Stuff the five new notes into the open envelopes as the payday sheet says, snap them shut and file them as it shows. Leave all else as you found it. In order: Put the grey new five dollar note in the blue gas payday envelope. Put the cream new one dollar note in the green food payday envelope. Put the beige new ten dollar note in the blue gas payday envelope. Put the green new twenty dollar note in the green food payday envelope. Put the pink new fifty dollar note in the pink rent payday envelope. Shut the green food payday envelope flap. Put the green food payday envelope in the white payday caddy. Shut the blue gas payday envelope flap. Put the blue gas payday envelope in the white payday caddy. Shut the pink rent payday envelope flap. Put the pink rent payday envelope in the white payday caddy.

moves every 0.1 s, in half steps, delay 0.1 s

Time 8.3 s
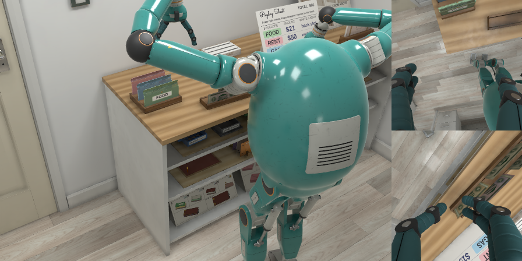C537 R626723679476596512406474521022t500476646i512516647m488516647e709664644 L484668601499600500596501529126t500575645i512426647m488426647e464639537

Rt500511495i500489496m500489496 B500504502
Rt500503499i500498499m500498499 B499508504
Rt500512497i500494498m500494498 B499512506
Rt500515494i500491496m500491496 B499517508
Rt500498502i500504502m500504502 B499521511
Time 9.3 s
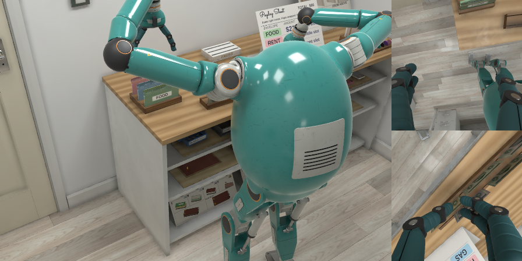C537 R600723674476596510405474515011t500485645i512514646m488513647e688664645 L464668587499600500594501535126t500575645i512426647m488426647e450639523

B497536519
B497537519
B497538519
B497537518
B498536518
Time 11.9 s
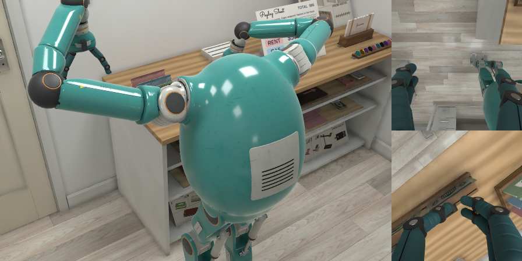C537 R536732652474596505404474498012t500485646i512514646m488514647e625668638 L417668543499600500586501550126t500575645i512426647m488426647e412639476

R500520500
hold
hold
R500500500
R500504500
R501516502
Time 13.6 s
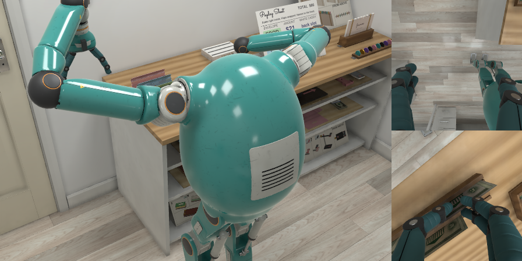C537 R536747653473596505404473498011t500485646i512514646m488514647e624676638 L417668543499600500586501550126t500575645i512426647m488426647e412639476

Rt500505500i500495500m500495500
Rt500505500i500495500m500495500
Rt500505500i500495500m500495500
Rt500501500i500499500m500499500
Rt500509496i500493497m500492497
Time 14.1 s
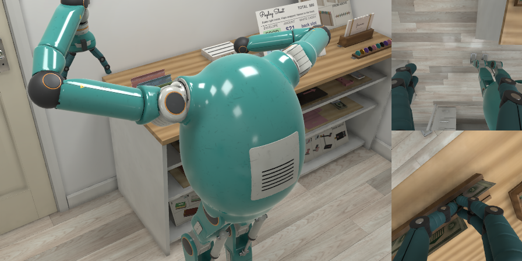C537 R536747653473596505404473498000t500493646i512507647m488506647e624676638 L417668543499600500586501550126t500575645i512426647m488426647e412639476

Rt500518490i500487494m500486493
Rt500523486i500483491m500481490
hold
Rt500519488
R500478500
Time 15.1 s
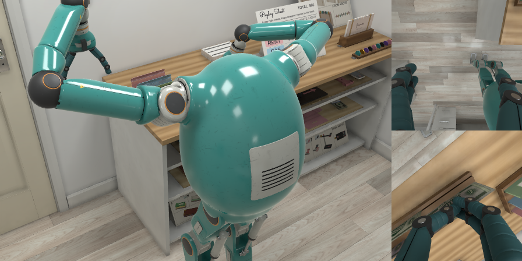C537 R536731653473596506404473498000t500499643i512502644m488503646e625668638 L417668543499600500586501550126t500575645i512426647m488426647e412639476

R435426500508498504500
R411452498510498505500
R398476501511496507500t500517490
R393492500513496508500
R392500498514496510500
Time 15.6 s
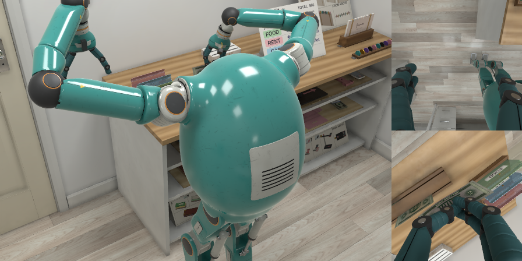C537 R517714653469594512405470494000t500499643i512502644m488503646e610666645 L417668543499600499586501550126t500575645i512426647m488426647e412639476

R391502499514496510500
R393502500513498508500e406510513
R393500500513498508500
R392502498513496508500
R392502498516496510500
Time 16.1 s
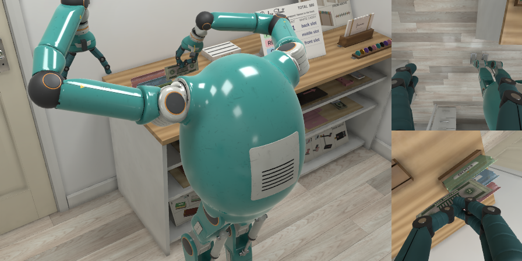C537 R487714653462590522408464487000t500499643i512502644m488503646e584671650 L417668543499600499586501550126t500575645i512426647m488426647e412639476

R405502498513496508500
R424504499511498507500
R454502500i500487493
R483500499
hold
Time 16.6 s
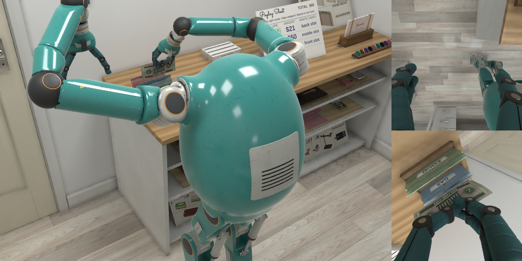C537 R465714652456585530410460481000t500499643i512502644m488503646e564673648 L417668543499600499586501550126t500575645i512426647m488426647e412639476

R502500499501498502500
hold
hold
hold
hold
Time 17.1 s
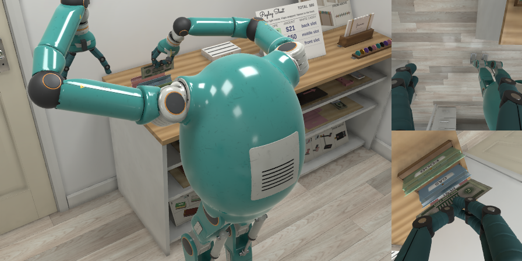C537 R464714652455584530411459480000t500499643i512502644m488503646e564673648 L417668543499600500586501550126t500575645i512426647m488426647e412639476

hold
hold
hold
R503506495506498505500
R507512487514494510500
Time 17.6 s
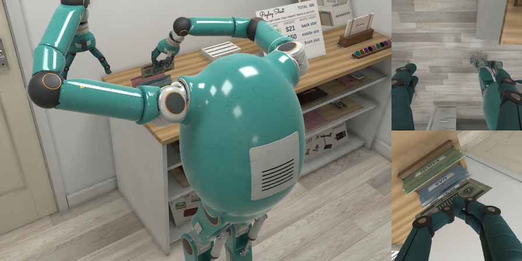C537 R464714652455584530411459480000t500499643i512502644m488503646e564673648 L417668543499600500586501550126t500575645i512426647m488426647e412639476

R511516482519490513500
R511516482519488513500
R505522484515492508500
R499526490513496502500
R493526498510500499500
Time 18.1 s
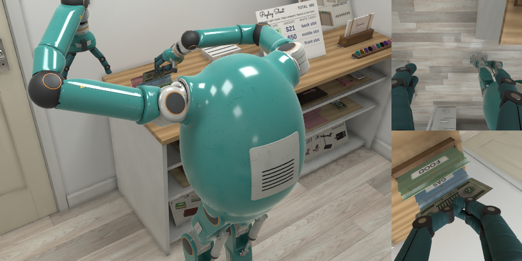C537 R466719648445574538417455467000t500499643i512502644m488503646e570678648 L417668543499600500586501550126t500575645i512426647m488426647e412640476

R493524504505502496500e489504497
R497516503
hold
R500500500
hold
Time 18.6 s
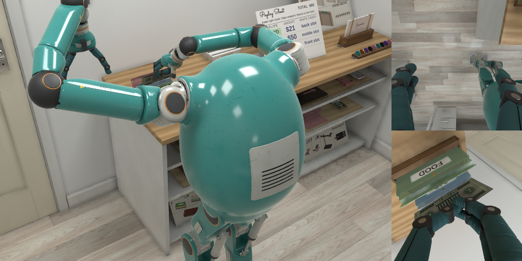C537 R465723649446574541416458466000t500499643i512502644m488503646e568680647 L417668543499600500586501550126t500575645i512426647m488426647e412639476

hold
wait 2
R495504506504498499500
R493510511510496497500
R492514513
R490514516
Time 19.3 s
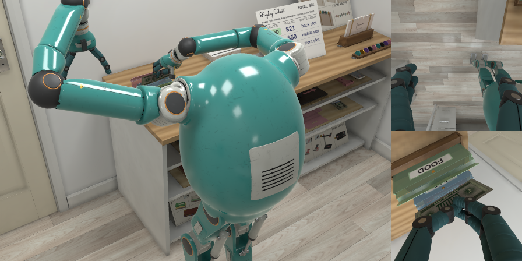C537 R464724650447573543416460463000t500499643i512502644m488503646e567680647 L417668543499600500586501550126t500575645i512426647m488426647e412639476

R490516516
R492518513
R495518506501502502500
R498518501
R501516502496500501500
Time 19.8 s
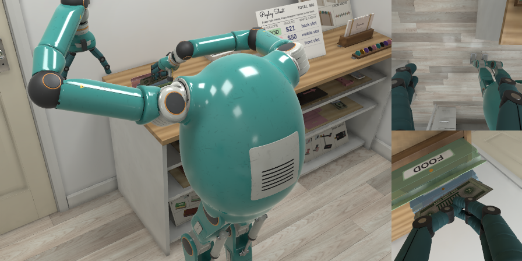C537 R462729653446572544416460463000t500499643i512502644m488503646e566683646 L417668543499600500586501550126t500575645i512426647m488426647e412639476

R502512506492496502500
R502510508489494506500
R505512509487494506500
R505512509485496507500
R502510508485496507500
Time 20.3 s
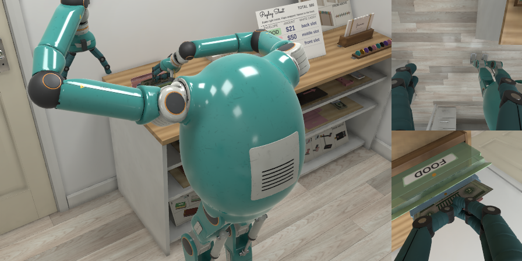C537 R463733655442574535419454464000t500499643i512502644m488503646e570685647 L417668543499600500586501550126t500575645i512426647m488426647e412639476

hold
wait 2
R500500500
hold
R501498497t500510493i500492496m500490494
R503496495t500500499i500501500m500499498
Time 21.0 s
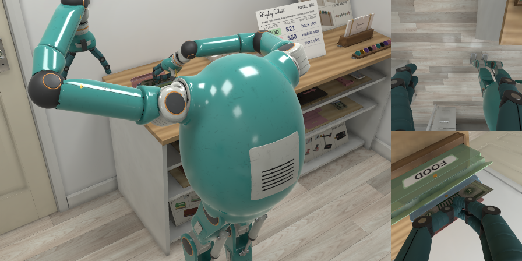C537 R463734655440574531421450465000t500499643i512502644m488503646e572686647 L417668543499600500586501550126t500575645i512426647m488426647e412639476

Rt500487502i500511502m500510500
Rt500485503i500511502m500512501
Rt500483504m500513502
Rt500491502m500507501
Rt500498500m500502500
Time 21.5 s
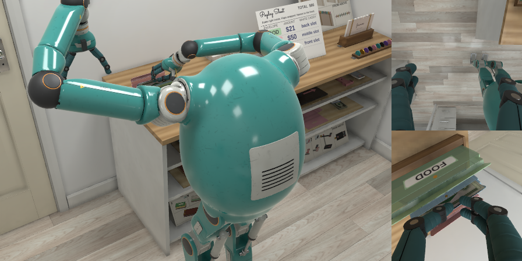C537 R463733655440574531421450465012t500484646i512513647m488514647e572686647 L417668543499600500586501550126t500575645i512426647m488426647e412639476

R502494499m500499500
R507466502498500501500t500502500
R518440505497502499500
R553452508494502495500t500501500
R588476514491504492500e576464510
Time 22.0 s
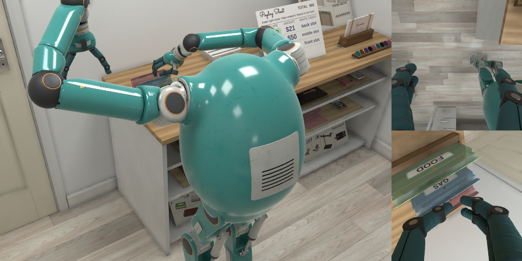C537 R466725655441575530420450467012t500485646i512514647m488514647e574682648 L417668543499600500586501550126t500575645i512426647m488426647e412639476

R606494517491506490500e592468505
R610496518491506490500e594470498
R610500516489504491500e596472491
R608500516489504491500
R608498518491506490500
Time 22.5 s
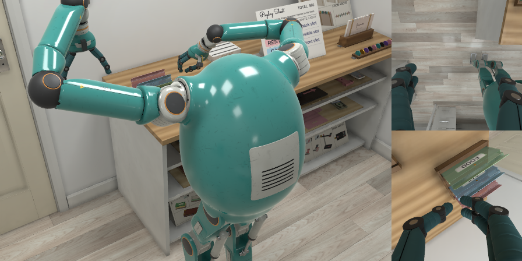C537 R495723660448582526415454475012t500485646i512514647m488514647e598673648 L417668543499600500586501550126t500575645i512426647m488426647e412640476

R608500518491506490500
R608500516489506491500
R608500516488506489500
R608500516490506488500
R606500517491504490500
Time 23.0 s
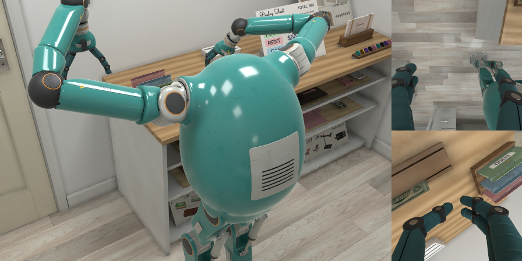C537 R525723664457588520410460484012t500485646i512514647m488514647e622664640 L417668543499600500586501550126t500575645i512426647m488426647e412640476

R608500518489504491500
R608500518489506491500
R608498518491506490500
R607500519491506490500
R606504517491506490500
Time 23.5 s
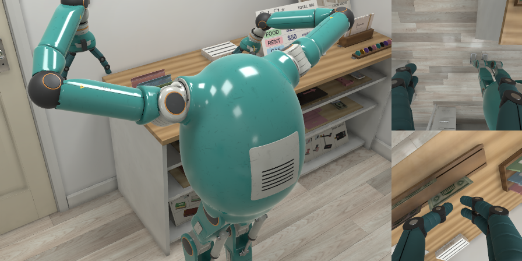C537 R555723669465593514406466492012t500485646i512514647m488514647e638654627 L417668543499600500586501550126t500575645i512426647m488426647e412640476

R599514515491506490500
R571534511494504494500
R540552506496502495500
R518560503
R505554503500500500500
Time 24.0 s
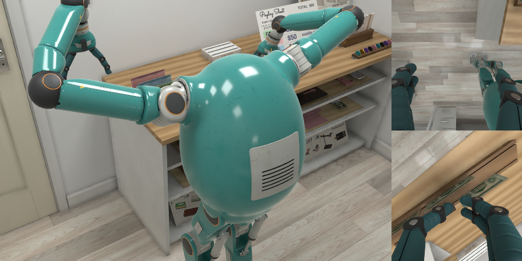C537 R575732672471595509404471497012t500485646i512514647m488514647e644649620 L417668543499600500586501550126t500575645i512426647m488426647e412640476

R502532499
R500510500
hold
hold
R497516497
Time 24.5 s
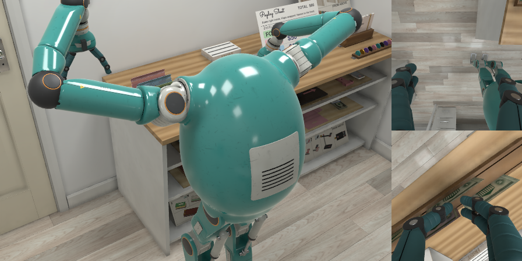C537 R575737672471595510404471497012t500485646i512514647m488514647e643652621 L417668543499600500586501550126t500575645i512426647m488426647e412640476

R496530493
R496534495
R498528501503500501500
R499528503e493506511
R499526503500500500500e492506509
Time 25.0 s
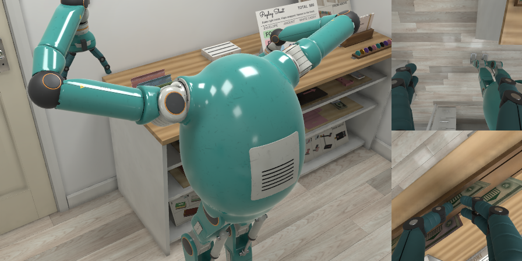C537 R574745672471595510404471497012t500485646i512514647m488514647e643655623 L417668543499600500586501550126t500575645i512426647m488426647e412640476

R499514503
hold
R501506497
R498500501t500504500i500495500m500496500
Rt500505500m500495500
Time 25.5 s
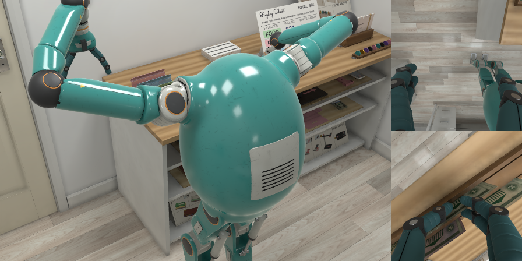C537 R574748672471595510404471497012t500485646i512514647m488514647e642656624 L417668543499600499586501550126t500575645i512426647m488426647e413639476

Rt500505500i500495500m500495500
Rt500505500i500494500m500495500
Rt500505500i500494500m500495500
Rt500501500i500499500m500499500
Rt500507497i500495498m500494498
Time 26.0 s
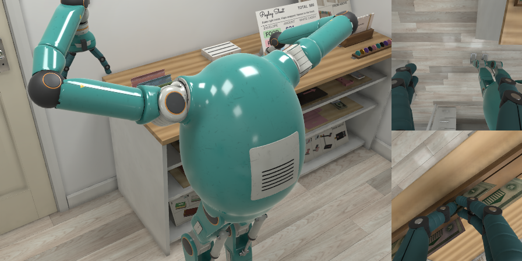C537 R574748672471595510404471497000t500492646i512506647m488507647e642656624 L417668543499600500586501550126t500575645i512426647m488426647e413639476

Rt500515493i500489495m500488495
Rt500522488i500483491m500482491
Rt500520488i500484491
Ri500485492
R500498500t500518489m500484492
R500476500
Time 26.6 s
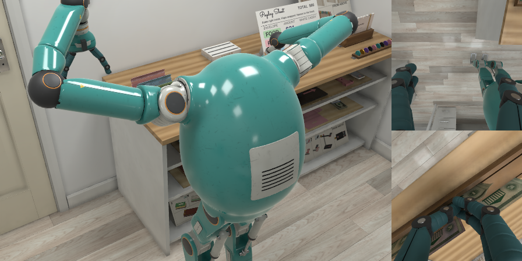C537 R574748672471595510404471497000t500498643i512501645m488504646e642656624 L417668543499600500586501550126t500575645i512426647m488426647e413639476

R500444500t500517490
R501414502
R497402499
R481402493
R463406489503498501500
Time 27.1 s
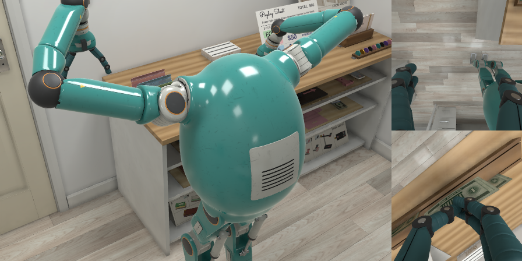C537 R574731672471595510404471497000t500499643i512502645m488503646e644649620 L417668543499600500586501550126t500575645i512426647m488426647e413639476

R440428481505498503500
R417452476506498505500
R402476470506498505500
R400490469508498504500
R397498467508498506500
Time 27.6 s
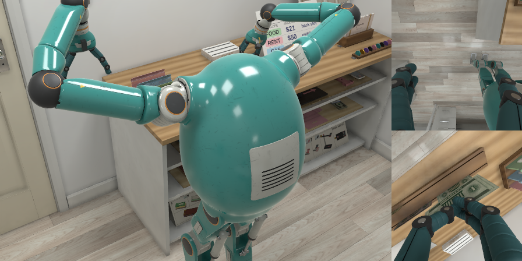C537 R556714666468594514405468494000t500499643i512502645m488503646e640649624 L417668543499600499586501550126t500575645i512426647m488426647e413639476

R397500467508498506500e444532555
R399502467508498506500e435530554
R399502467508498506500e426532553
R398498469508498506500e417530549
R399506465506498505500
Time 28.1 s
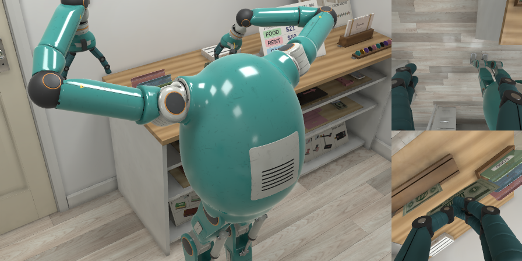C537 R528713658463591521407465490000t500499643i512502645m488503646e624658638 L417668543499600500586501550126t500575645i512426647m488426647e412639476

R397502467508498506500
R397502467508496506500
R400502469508498506500
R400502469508498506500
R400502469508498504500e394512510
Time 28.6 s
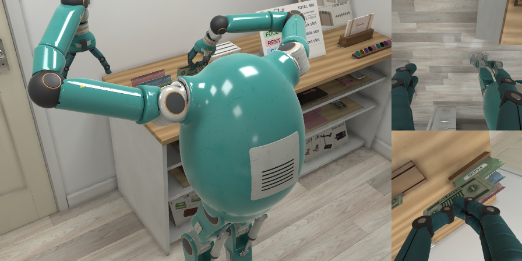C537 R500714648459587526409461486000t500499643i512502645m488503646e597666649 L417668543499600499586501550126t500575645i512426647m488426647e412639476

R399500467508498504500e394506504
R413500471506498506500
R432500477506498505500
R460500487
hold
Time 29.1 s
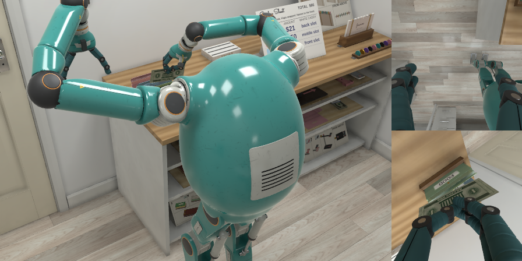C537 R475714641455584531411459482000t500499643i512502645m488503646e572669649 L417668543499600500586501550126t500575645i512426647m488426647e412639476

R498502501501500502500
hold
R502500499
hold
hold
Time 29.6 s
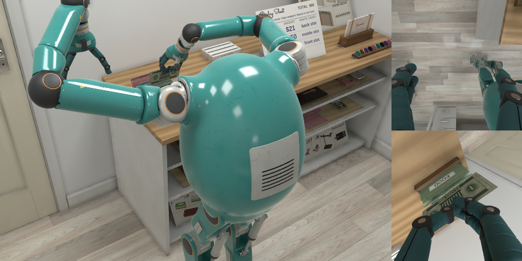C537 R473714640455584531411459481000t500499643i512502645m488503646e570670649 L417668543499600500586501550126t500575645i512426647m488426647e412639476

hold
hold
R500506494511502501500
R502512487521504502500
R504514480528504504500
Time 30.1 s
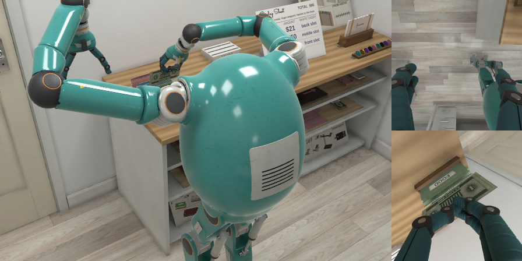C537 R473715640455582534411459481000t500499643i512502645m488503646e569670649 L417668543499600500586501550126t500575645i512426647m488426647e412639476

R504516480533506504500
R503522482530506503500
R500524485525504500500
R496528495516504497500
R492530502509504495500
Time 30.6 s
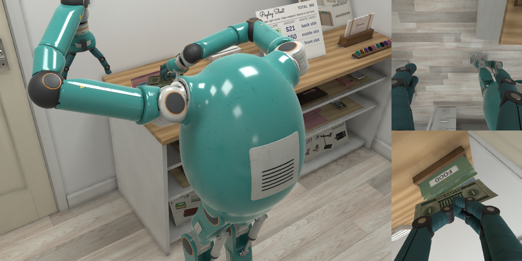C537 R474720636455569557411463474000t500499643i512502645m488503646e561674647 L417668543499600500586501550126t500575645i512426647m488426647e412639476

R495520504
hold
R501500502
hold
hold
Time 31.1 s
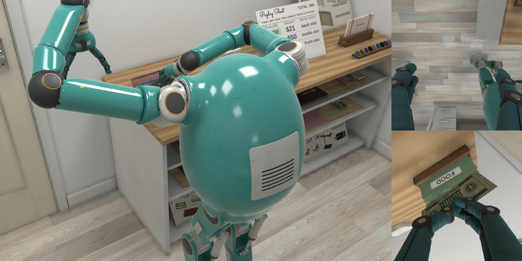C537 R473724636457568560410466474000t500499643i512502645m488503646e558676645 L417668543499600500586501550126t500575645i512426647m488426647e412639476

hold
hold
hold
hold
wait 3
R494504506501502502500
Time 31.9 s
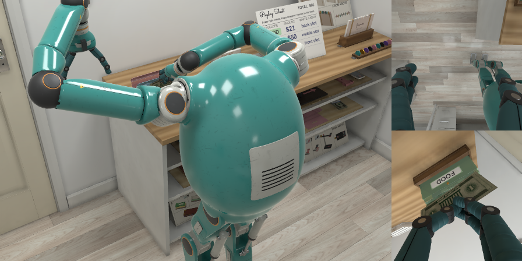C537 R473724636458568560410466475000t500499643i512502645m488503646e558676645 L417668543499600500586501550126t500575645i512426647m488426647e412639476

R488510514501504504500
R488516516501504502500e493504498
R490516514e495502497
R490516514e497506499
R491516511e499508498
